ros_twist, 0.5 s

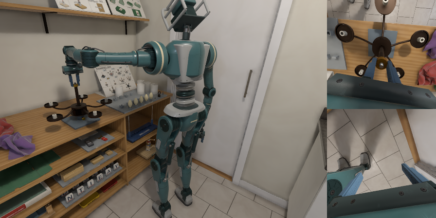R 83 -329 482, 0 0 -100, 0 -100 0, 110. L 456 550 1072, 0 -1 -100, -11 99 -1, 29. Base. Camera -783 791 1421, 71 -57 -41, -61 -79 5

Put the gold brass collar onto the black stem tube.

right_twist: {linear: {x: 0.000, y: 0.000, z: 0.000}, angular: {x: 0.00, y: 0.00, z: 0.00}}
right_gripper: {position: 0.110}
left_twist: {linear: {x: 0.002, y: -0.002, z: 0.000}, angular: {x: 0.00, y: 0.00, z: 0.00}}
left_gripper: {position: 0.044}
cmd_vel: {linear: {x: 0.000, y: 0.000}, angular: {z: 0.000}}
